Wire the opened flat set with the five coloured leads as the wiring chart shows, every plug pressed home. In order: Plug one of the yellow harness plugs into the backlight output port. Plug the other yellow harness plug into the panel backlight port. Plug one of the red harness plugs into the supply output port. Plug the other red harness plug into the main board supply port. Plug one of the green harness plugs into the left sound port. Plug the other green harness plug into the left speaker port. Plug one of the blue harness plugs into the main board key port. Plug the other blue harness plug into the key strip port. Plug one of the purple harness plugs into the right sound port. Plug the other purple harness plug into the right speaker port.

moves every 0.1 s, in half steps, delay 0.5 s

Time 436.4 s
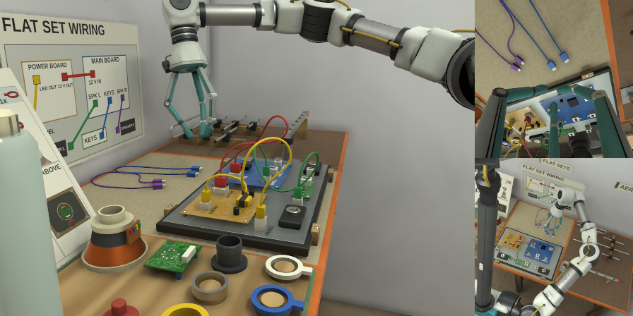C516 R476551466516597481596489527025t500480699i511506699m479512700e551484506

hold
hold
hold
Rt500510501i512507500m510494500
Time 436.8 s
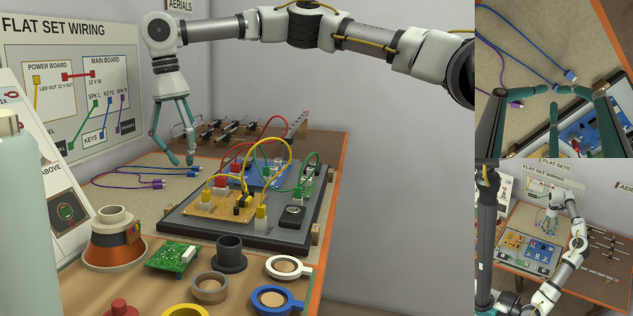C516 R469567466517598496599483501025t500480699i511506699m479512700e542488497

Rm510494501
Rt500510500i512507500m511494500
Ri506504500m508495499
hold
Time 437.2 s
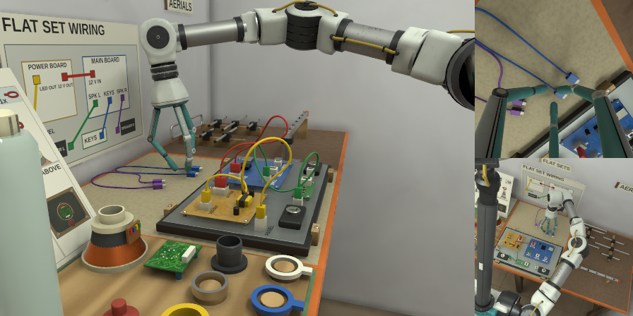C516 R468569467516599498599484499025t500480699i511506699m479512700e542488496

hold
Ri501500500
hold
hold
